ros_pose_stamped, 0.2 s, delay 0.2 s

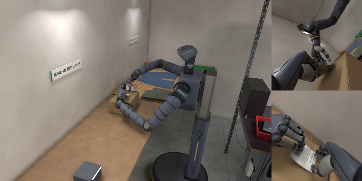R 603 -87 959, -2 0 -100, 100 0 -2, 30, tips 15 24 124, 21 69 125, 4 70 125, -12 70 122, -27 72 109. L 604 -8 962, 37 -79 -49, 0 52 -85, 0, tips 15 -39 124, 20 -50 126, 4 -50 125, -13 -48 121, -28 -49 109. Base. Camera -47 1505 1742, 30 -86 -41, -94 -34 3
right_pose: {position: {x: 0.6034, y: -0.0871, z: 0.9586}, orientation: {x: -0.707, y: -0.707, z: 0.007, w: 0.008}}
right_gripper: {position: 0.0302}
right_thumb: {thumb_x: 0.0152, thumb_y: 0.0242, thumb_z: 0.1242}
right_index: {index_x: 0.0207, index_y: 0.0692, index_z: 0.1254}
right_middle: {middle_x: 0.0044, middle_y: 0.0696, middle_z: 0.1253}
right_ring: {ring_x: -0.0122, ring_y: 0.0699, ring_z: 0.1217}
right_little: {little_x: -0.0274, little_y: 0.0720, little_z: 0.1092}
left_pose: {position: {x: 0.6041, y: -0.0077, z: 0.9624}, orientation: {x: -0.094, y: 0.857, z: -0.479, w: 0.166}}
left_gripper: {position: 0.0000}
left_thumb: {thumb_x: 0.0150, thumb_y: -0.0392, thumb_z: 0.1239}
left_index: {index_x: 0.0204, index_y: -0.0502, index_z: 0.1255}
left_middle: {middle_x: 0.0039, middle_y: -0.0504, middle_z: 0.1248}
left_ring: {ring_x: -0.0125, ring_y: -0.0484, ring_z: 0.1208}
left_little: {little_x: -0.0280, little_y: -0.0493, little_z: 0.1092}
base: {forward: 0.0000, left: 0.0000, turn_left: 0.000}

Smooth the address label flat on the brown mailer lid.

right_pose: {position: {x: 0.6030, y: -0.0871, z: 0.9588}, orientation: {x: -0.707, y: -0.707, z: 0.006, w: 0.008}}
right_gripper: {position: 0.0300}
right_thumb: {thumb_x: 0.0154, thumb_y: 0.0241, thumb_z: 0.1242}
right_index: {index_x: 0.0206, index_y: 0.0693, index_z: 0.1254}
right_middle: {middle_x: 0.0044, middle_y: 0.0694, middle_z: 0.1253}
right_ring: {ring_x: -0.0122, ring_y: 0.0698, ring_z: 0.1218}
right_little: {little_x: -0.0274, little_y: 0.0724, little_z: 0.1092}
left_pose: {position: {x: 0.6037, y: -0.0080, z: 0.9627}, orientation: {x: -0.095, y: 0.858, z: -0.477, w: 0.165}}
left_gripper: {position: 0.0004}
left_thumb: {thumb_x: 0.0160, thumb_y: -0.0482, thumb_z: 0.1209}
left_index: {index_x: 0.0198, index_y: -0.0421, index_z: 0.1224}
left_middle: {middle_x: 0.0038, middle_y: -0.0467, middle_z: 0.1229}
left_ring: {ring_x: -0.0121, ring_y: -0.0479, ring_z: 0.1209}
left_little: {little_x: -0.0279, little_y: -0.0493, little_z: 0.1092}
